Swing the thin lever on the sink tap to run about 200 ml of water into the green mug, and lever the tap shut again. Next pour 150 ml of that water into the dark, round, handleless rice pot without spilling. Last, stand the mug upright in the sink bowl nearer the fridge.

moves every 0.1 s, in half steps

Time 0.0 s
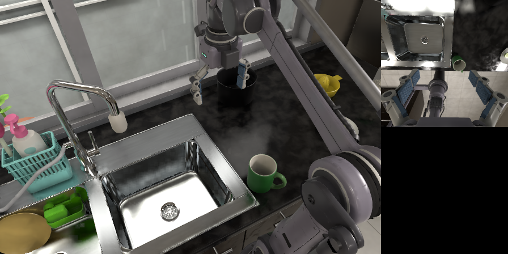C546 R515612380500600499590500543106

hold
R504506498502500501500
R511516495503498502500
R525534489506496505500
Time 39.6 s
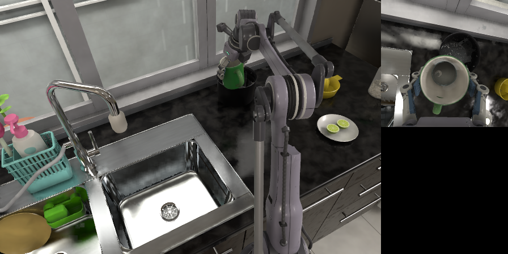C546 R529647453489592536584489553078

R431508415498484523500
R433510419497478518500
R438514425497470510500
R446516431498466506500
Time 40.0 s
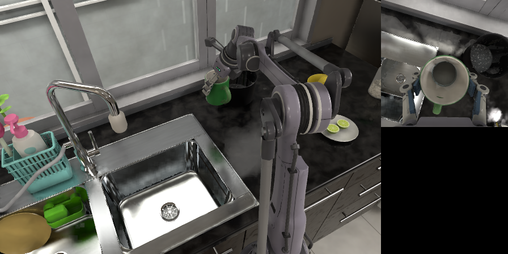C546 R517649438473591533576499565078

R451516435499464502500
R455516440500464500500
R456516441500464500500
R456516441498464499500
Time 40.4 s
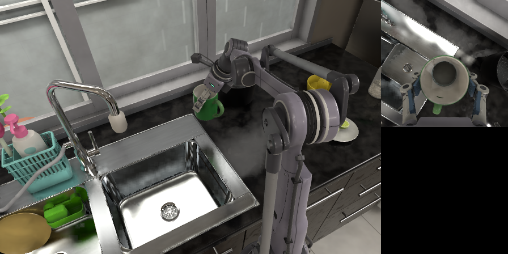C546 R505654422463590523552499585078

R456516441498464499500
R456516441500464500500
R456516441499464502500
R456516441497464500500
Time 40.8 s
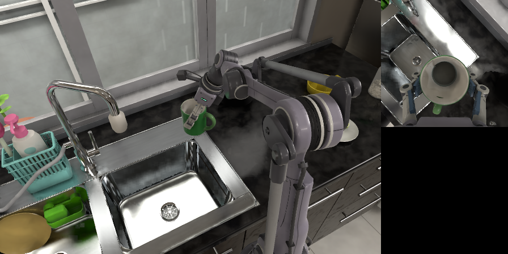C546 R496657411459590513530500595078

R458516442498464499500
R456516441500464500500
R456516441500464500500
R458516442500464500500
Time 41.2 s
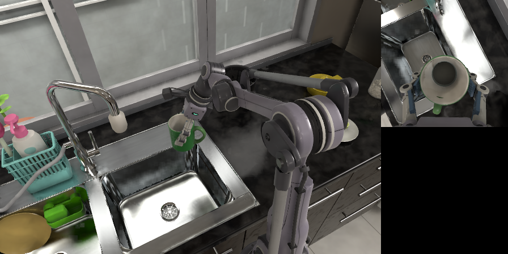C546 R486661398457590501503500600078

R458516442500464500500
R456518441498464499500
R455522440498464499500
R454528444500466500500
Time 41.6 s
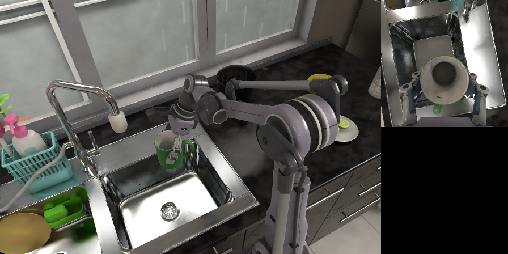C546 R475667383459591488472500596078

R450546449499470502500
R449566455499476502500
R452580470500484500500
R457586484
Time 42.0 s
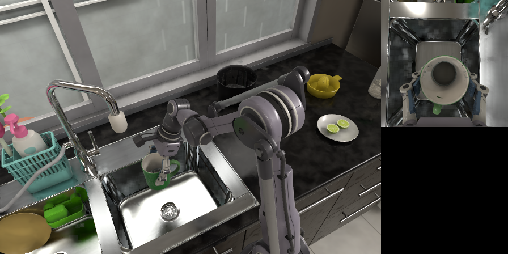C546 R464683375461590481457500590078

R460590491500498500500
R463592493
R464592496
R464588496
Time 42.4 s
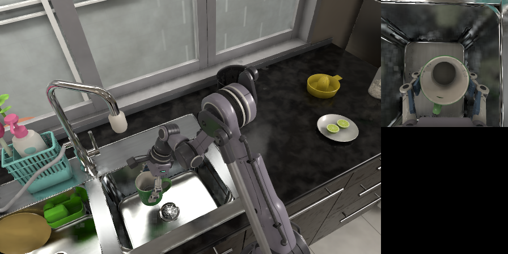C546 R456702374461590481457500590078

R471572496
R481556496
R490540497
R493528500
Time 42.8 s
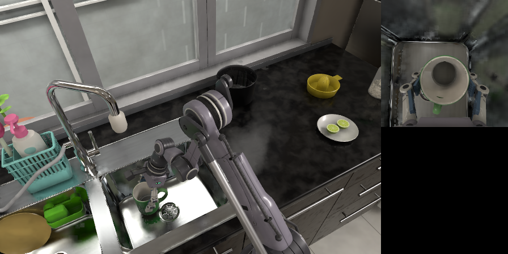C546 R451716373461590481457500590078

R496522499
R498520499
hold
R500502500
